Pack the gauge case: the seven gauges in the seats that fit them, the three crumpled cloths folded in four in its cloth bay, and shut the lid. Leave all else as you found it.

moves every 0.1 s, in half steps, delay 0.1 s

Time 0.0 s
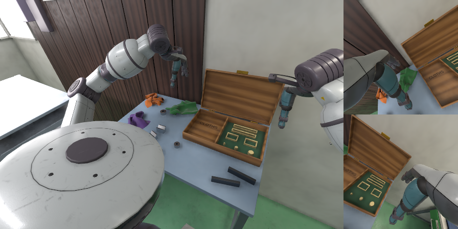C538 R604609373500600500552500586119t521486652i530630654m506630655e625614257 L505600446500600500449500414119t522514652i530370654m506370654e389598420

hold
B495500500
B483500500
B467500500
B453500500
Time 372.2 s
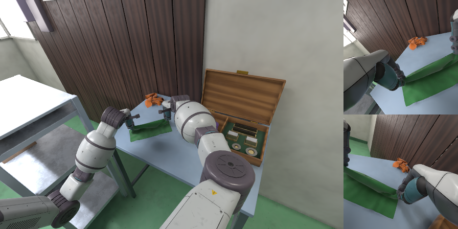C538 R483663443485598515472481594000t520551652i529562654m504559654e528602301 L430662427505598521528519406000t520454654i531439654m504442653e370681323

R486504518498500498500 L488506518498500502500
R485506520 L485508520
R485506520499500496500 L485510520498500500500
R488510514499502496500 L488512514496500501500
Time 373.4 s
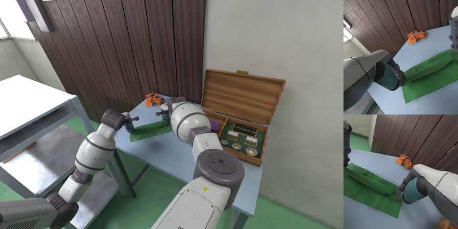C538 R480671442488599510472487595000t520551652i529562654m504559654e525603303 L428671427505599515528513405000t520454654i531439654m504442653e367682320

R506514483496500499500 L506514483496500499500e488502498
R502510488 L505510489
R501506494498500500500 L501506494498500500500
hold
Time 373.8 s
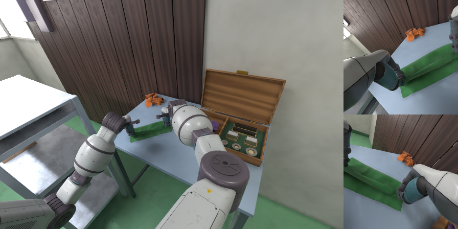C538 R481674439489599508472489595000t520551652i529562654m504559654e527604302 L428674423505599513528511405000t520454654i531439654m504442653e365683319

L500500500
hold
hold
hold
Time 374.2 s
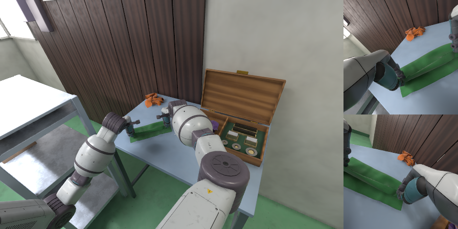C538 R481674439489599507472490595000t520551652i529562654m504559654e526604302 L429674423505599512528510405000t520454654i531439654m504442653e365683319

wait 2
R499492508 L497492508502500500500
R496484517504500501500 L494482517504500501500
R492472527506500503500 L492472527506500501500
R489468534508500503500 L489468534508500503500
R488466542508500503500 L488468542508500503500
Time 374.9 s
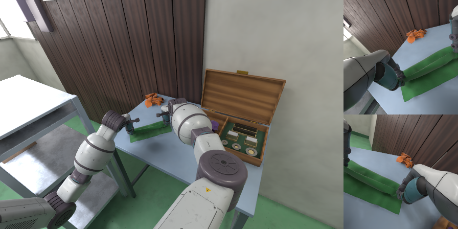C538 R481671442488599509472487595000t520551652i529562654m504559654e525603304 L428671426505599515528513405000t520454654i531439654m504442653e365682322

R486472546508500501500 L486472546508500503500
R487482550508500501500 L485478549508500501500
R485486553508500501500 L485486551506500501500
R485488553508502501500 L485486553506500501500
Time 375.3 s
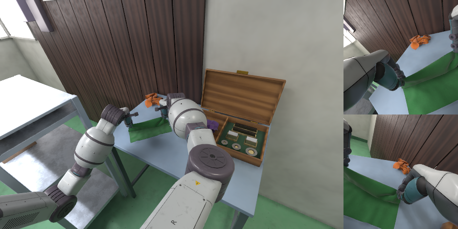C538 R477664453486598515472481594000t520551652i529562654m504559654e515603311 L424664437503598521528519406000t520454654i531439654m504442653e365678329

R485488553506502501500 L485488551506500501500
R488492542506500501500 L486490542506500501500
R490494532 L490492532506500501500
R496498517 L494496515
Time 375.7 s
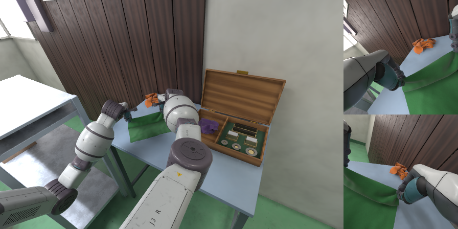C538 R474662463485597519472477593000t520551652i529562654m504559654e503603317 L421662447502597524527523407000t520454654i531439654m504442653e364675334

R499498506502502500500
hold
hold
L500500500
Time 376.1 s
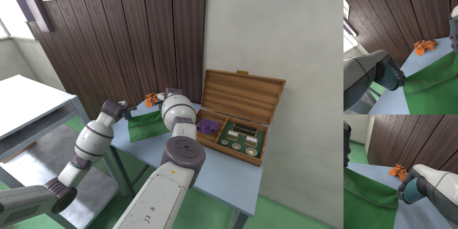C538 R474662464485597520473476593000t520551652i529562654m504559654e502603317 L421662448501597526527524407000t520454654i531439654m504442653e364675333

R502500498 L500500498e494498503
R503500490 L503500490
R507500479498500498500e532492485 L505500479498500498500
R510502468e546490481 L512502468496500499500
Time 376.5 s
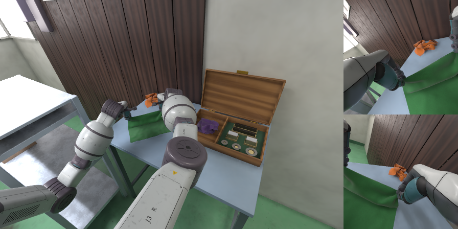C538 R474662463485597520473476593000t520551652i529562654m504559654e506603316 L421662447502597526527524407000t520454654i531439654m504442653e363675333

R513500462496500499500 L513502462496500499500
R514508458 L513506460496500501500
R513506460496500501500 L511508462496500501500
R511514462494500501500 L511514462494500499500
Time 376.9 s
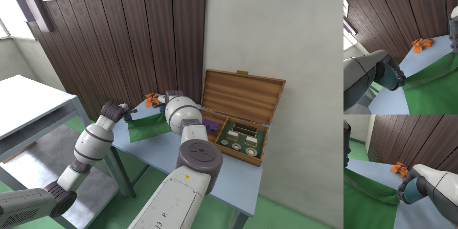C538 R476663456486597518473478594000t520551652i529562654m504559654e514602311 L424662440503597523528522406000t520454654i531439654m504442653e364677330

R511516464 L511520462
R511518464496500499500 L509520464496500499500
R511520462496498499500 L509520464496500501500
R511520464496498499500 L511520464496500501500
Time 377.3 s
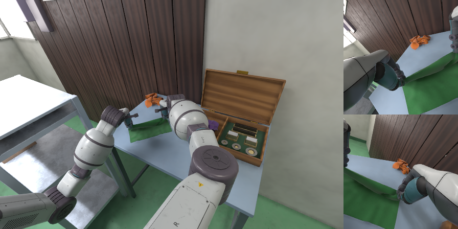C538 R479666448487598516473481594000t520551652i529562654m504559654e522603306 L426666432503598521528519406000t520454654i531439654m504442653e365680325

R511524464494500499500 L511522466496500499500
R509524466 L509524466494500499500
R508522469496500501500 L508524469494500499500
R509518475496500499500 L507518475e496508486
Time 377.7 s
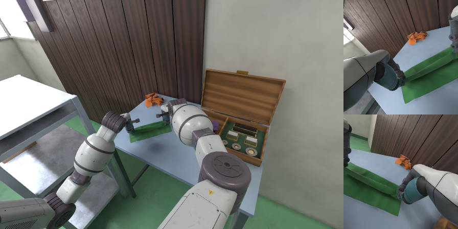C538 R481671440488598513472484595000t520551652i529562654m504559654e529605300 L428671424504598517528515405000t520454654i531439654m504442653e365683319

R506512483496500499500 L506512483e495504491
L501506494498500500500
hold
hold
